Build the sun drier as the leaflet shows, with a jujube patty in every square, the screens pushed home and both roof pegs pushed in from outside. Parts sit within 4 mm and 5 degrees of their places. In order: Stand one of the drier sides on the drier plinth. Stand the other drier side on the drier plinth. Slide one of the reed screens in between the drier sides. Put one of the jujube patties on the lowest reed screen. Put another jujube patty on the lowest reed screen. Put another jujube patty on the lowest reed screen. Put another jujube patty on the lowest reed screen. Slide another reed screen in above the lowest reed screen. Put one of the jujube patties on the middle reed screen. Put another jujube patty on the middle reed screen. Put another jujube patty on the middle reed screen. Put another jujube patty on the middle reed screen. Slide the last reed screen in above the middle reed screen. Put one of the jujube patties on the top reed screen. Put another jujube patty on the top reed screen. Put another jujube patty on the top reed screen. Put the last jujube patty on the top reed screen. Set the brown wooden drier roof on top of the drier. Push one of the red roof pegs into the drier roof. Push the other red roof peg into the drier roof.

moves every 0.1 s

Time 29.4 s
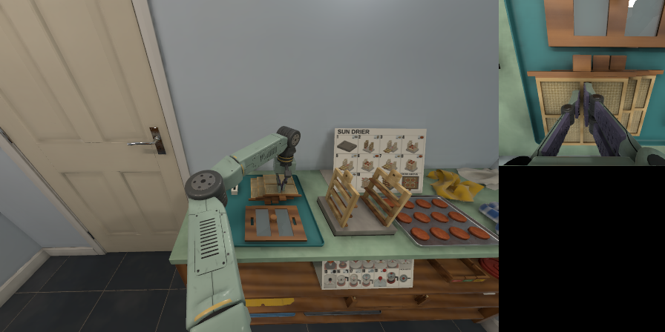C533 R534623396500600500400500499005e471573332

R500484473
R500493459e475501491
R500497451e474503490
R501499446e473494487
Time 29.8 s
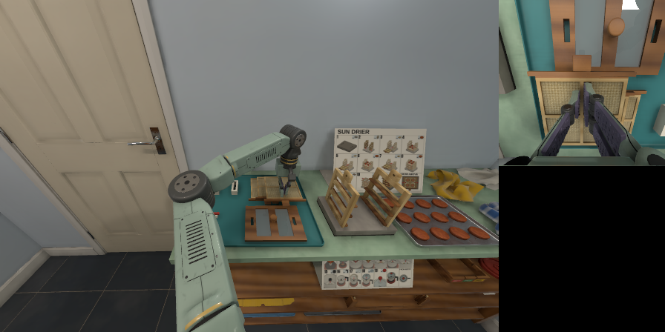C533 R535616380500600501400500499005e462571328

R501500445e476486486
R500500445e478488486
R500501446
R501500446
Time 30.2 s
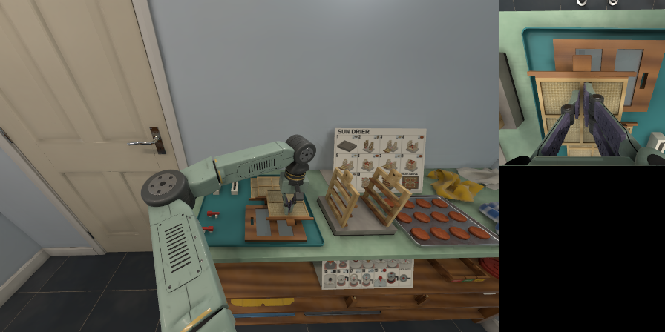C533 R535616357500600501400500499005e452567322

R501500445
R501500445
R501501446
R503501445
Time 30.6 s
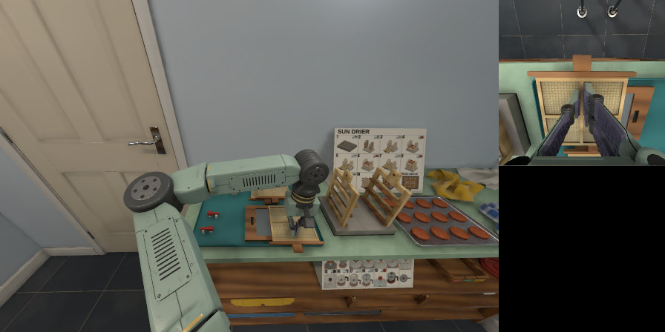C533 R535616333500600501400500499005e447565318

R508500447
R520500455499499500500
R537500470
R548501484
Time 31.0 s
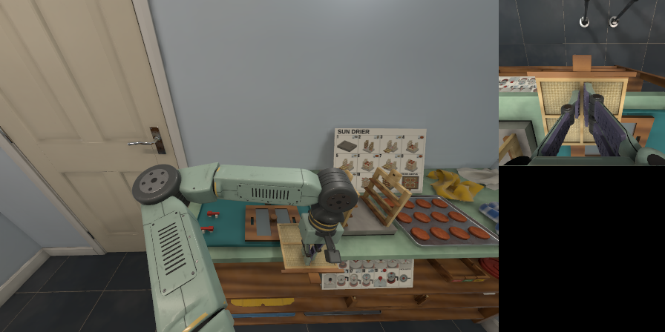C533 R544616315500600501400500498005e455561323

R553501493
R554500497
R555499499
R556500499e557505514
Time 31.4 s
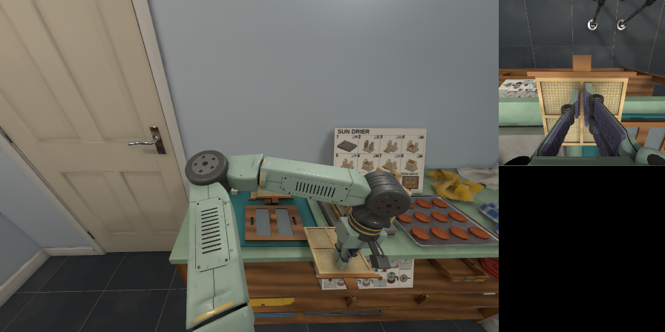C533 R567617313499600500400499498005e479558331

R556500499e556509511
R556501499
R556500500
R550500499
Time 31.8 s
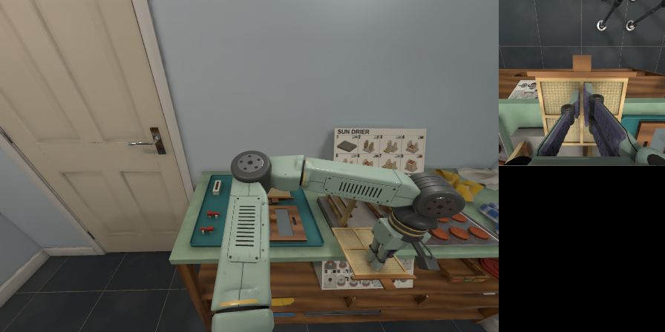C533 R590617312499600500400499498005e503560334

R542500499
R529500500
R513500501
R503500501
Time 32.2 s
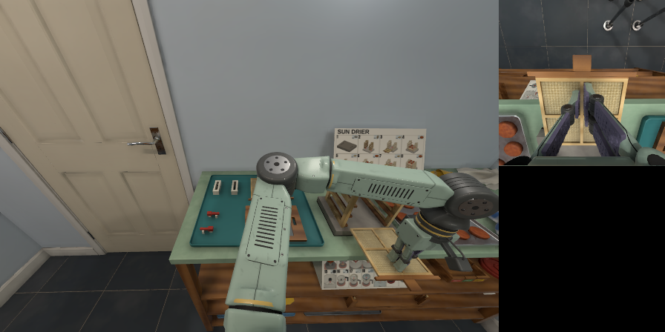C533 R603617312500600500400500498005e515560333

hold
hold
R500500506
R499500512
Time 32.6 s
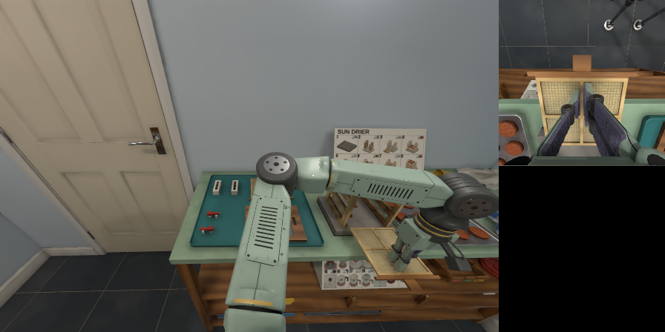C533 R603617313500600500400500498005e515561333

R499500517
R500500520
R500500527
R500500534501499500500
